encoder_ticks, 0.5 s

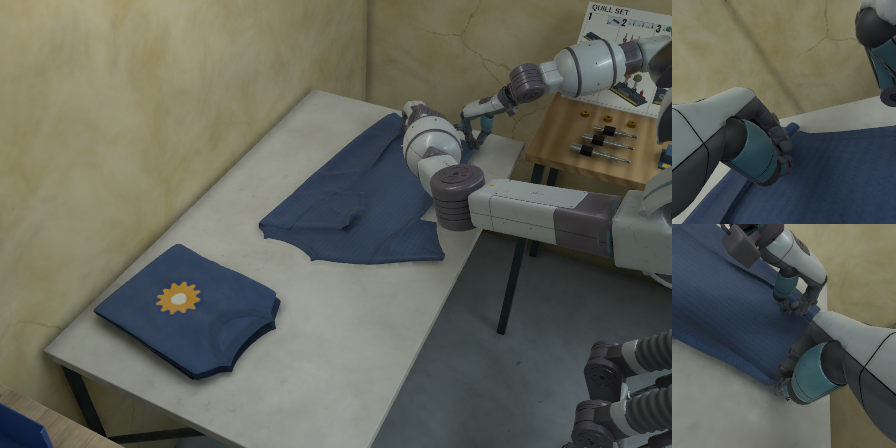R joints 54 82 -43 117 48 -51 49, 639 -460 831, 1 0 -100, 100 -7 1, 0, tips 20 47 154, 29 64 155, 6 61 154. L joints 101 -8 -94 55 51 -22 30, 824 -441 824, 22 -31 -93, -54 75 -38, 5, tips 22 -47 152, 30 -73 154, 6 -73 155. Torso joints 420. Base. Camera 253 1228 1989, 34 -67 -66, -90 -44 -1
2664,2977,1564,3378,2589,1473,2610,0,20,47,154,29,64,155,6,61,154,3197,1952,980,2677,2623,1793,2384,5,22,-47,152,30,-73,154,6,-73,155,420,0,0,2048

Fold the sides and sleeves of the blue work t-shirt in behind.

2668,2968,1565,3369,2588,1468,2606,0,23,69,147,28,48,150,7,56,152,3195,1949,978,2669,2625,1797,2381,10,21,-42,153,30,-73,154,6,-73,155,419,0,0,2048
